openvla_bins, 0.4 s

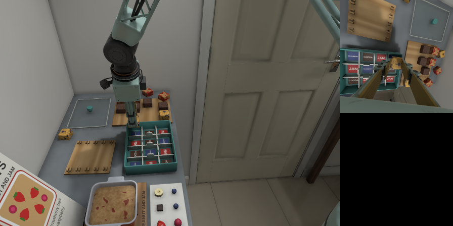R -146 17 936, -3 61 79, -10 -79 61, 42. Camera 677, 0 -81 -59

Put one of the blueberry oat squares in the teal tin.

128 147 142 128 128 128 58
